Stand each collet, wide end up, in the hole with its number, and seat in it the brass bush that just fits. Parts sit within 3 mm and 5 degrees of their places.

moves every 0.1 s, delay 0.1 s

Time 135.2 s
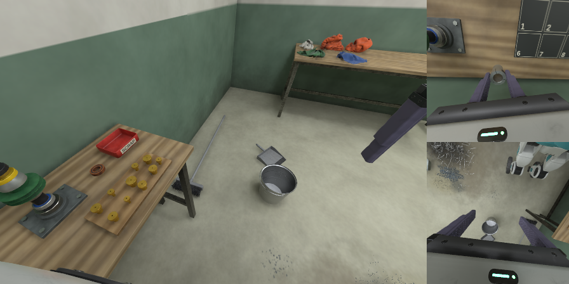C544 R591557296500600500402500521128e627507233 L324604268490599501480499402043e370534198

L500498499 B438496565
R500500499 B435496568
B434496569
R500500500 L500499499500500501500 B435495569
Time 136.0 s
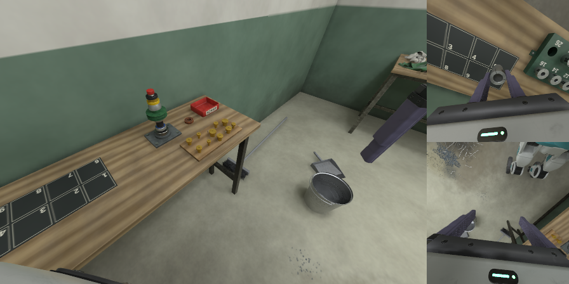C544 R591557296500600500402500521128e627507233 L323604268489599502480500402043e371534198

B459499543
R502501500 L501499501 B467499534
L501499502 B477499525
B487500515
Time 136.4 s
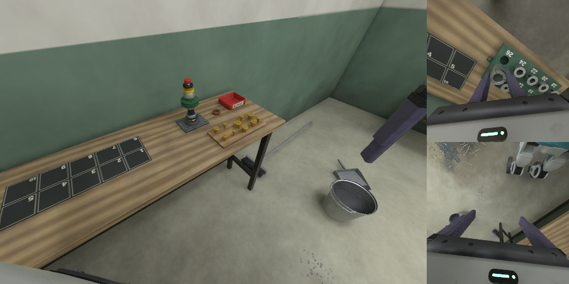C544 R591557296500600500402500521128e628507233 L324604268489599502480500402043e371535202

R501501501 L501499503
L501499503
hold
hold
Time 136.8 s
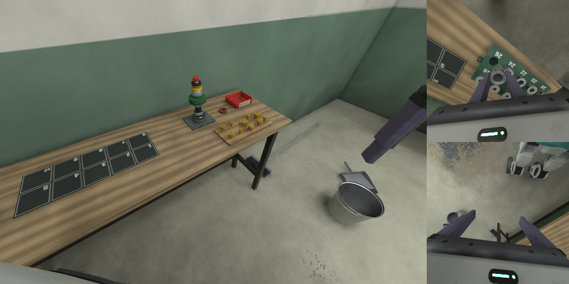C544 R591557296500600500402500521128e628507232 L324604269489599501480499402043e371534204

hold
hold
hold
hold
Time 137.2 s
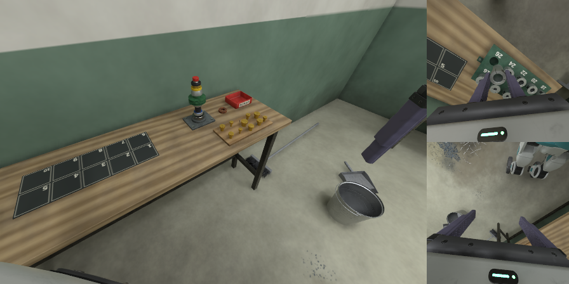C544 R591557296500600500402500521128e628507233 L324604269489599501480499402043e371534204

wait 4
L501500500
L506508503
L510517506
L510520506
L507518503
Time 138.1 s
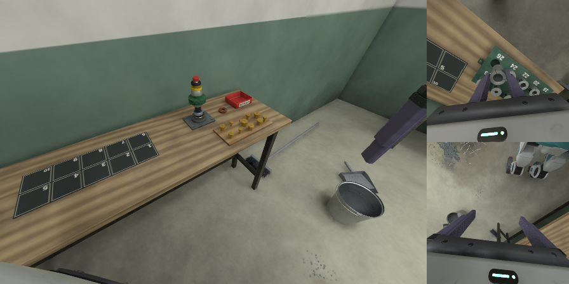C544 R591557296500600500402500521128e628507233 L327609270489599501480499402043e371535204

L504514501
L501510500
L500507500
L500507500
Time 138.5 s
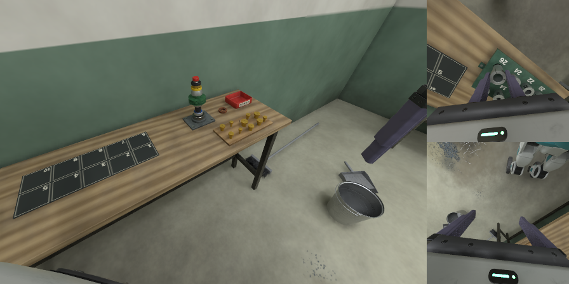C544 R591557296500600500402500521128e628507233 L328616271489599501480499402043e371536205

L500511500
L500514500
L500512500
L500509500
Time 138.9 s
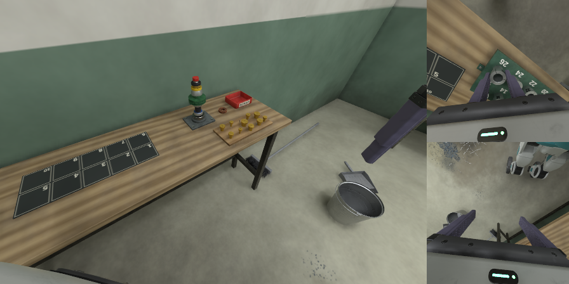C544 R591557296500600500402500521128e628507233 L328621271489599502480499402043e370538205

hold
L501500500
hold
hold
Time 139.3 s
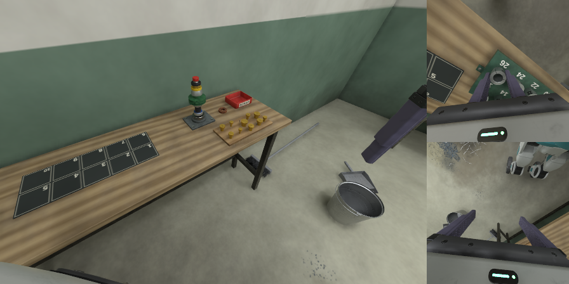C544 R591557296500600500402500521128e628507233 L328623271489599502480499402043e370538206

L500501500500500500515
hold
L500500500
hold
L500499499e500503500
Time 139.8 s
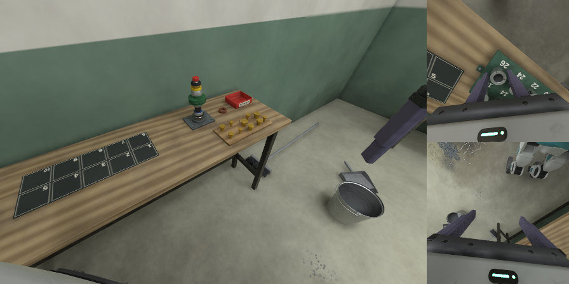C544 R591557296500600500402500521128e628507233 L328623271489599502480499402058e370538206

L500491499e501503498
L501482500500500500484e501497497
L507479503e501493497
L515480506500500499500e501495497
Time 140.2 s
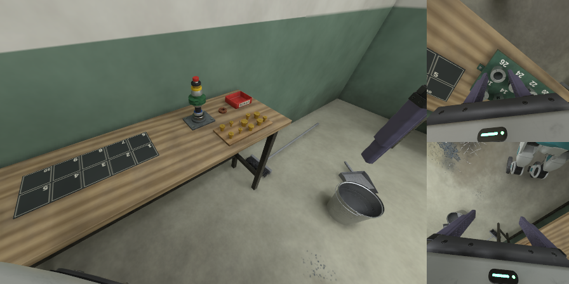C544 R591557296500600500402500521128e628507233 L329616271489599502480499402046e371537204

L527485510500500498500e500497498
L538491514499500497500
L544496516499500497500
L546499517500500497500
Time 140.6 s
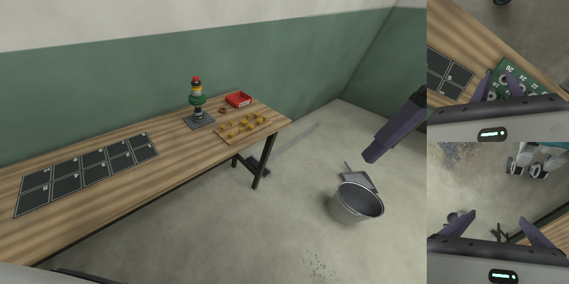C544 R591557296500600500402500521128e628507233 L345612277492600501480499402042e370535205

L546501516500500497500e496503508
L546501517499500497500
L547500517499500497500
L546500516500500496500
